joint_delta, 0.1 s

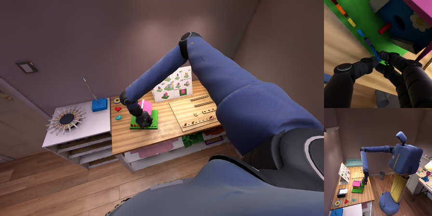R joints 88 18 -125 105 -71 -17 -119, 654 -117 82, 10 -26 -96, 45 -85 27, 0, tips 0 -9 176, 15 10 178, -15 4 177. Torso joints 861. Base. Head -22 50. Camera 129 -33 912, 59 -24 -77, -37 -93 0

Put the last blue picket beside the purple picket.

R497498499497500496505500t500506498i500493497m500497499 B500500500
